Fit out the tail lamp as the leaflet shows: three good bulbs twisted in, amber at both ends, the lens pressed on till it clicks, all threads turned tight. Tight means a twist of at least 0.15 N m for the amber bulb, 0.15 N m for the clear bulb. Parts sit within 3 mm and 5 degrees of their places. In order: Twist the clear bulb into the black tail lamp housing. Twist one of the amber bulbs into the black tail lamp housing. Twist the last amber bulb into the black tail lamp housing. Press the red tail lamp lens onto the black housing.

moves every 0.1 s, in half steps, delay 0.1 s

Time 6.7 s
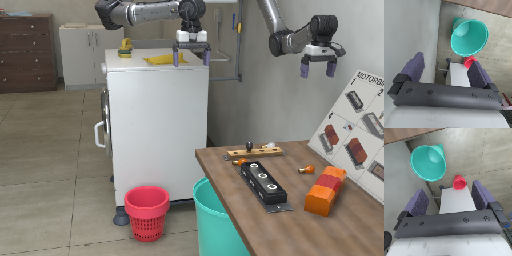C521 R502569576500600500402500478094e431530615 L618583600500600500402500478094e602564676

hold
B502500497
B508500488
B517500476
B526501464
B533501453
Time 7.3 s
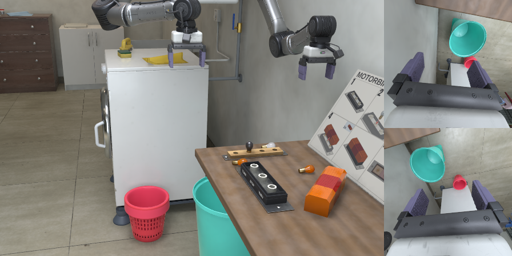C521 R493569570500600500401500486094e426530614 L611583584500600500401500486094e601564664

B540502444
B546505436
B551508429
B555511425
B556514422
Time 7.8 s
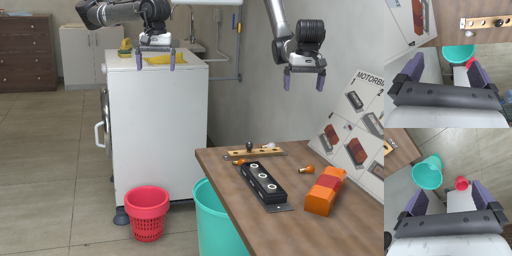C521 R465569554500600500401500512094e411530614 L582583538500600500401500512094e593564620

B556518421
B554521422
B550523425
B545524429
B539523436
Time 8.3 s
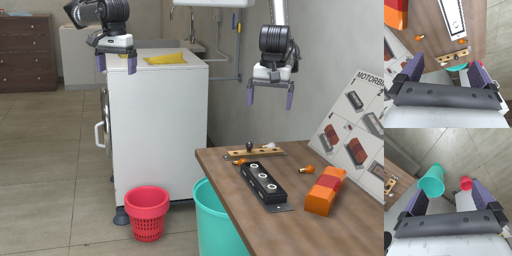C521 R438569545500600500408500539094e402530618 L547583498500600500408500539094e578564573

B533521444
B526519454
B519516465
B510509477
B502502488
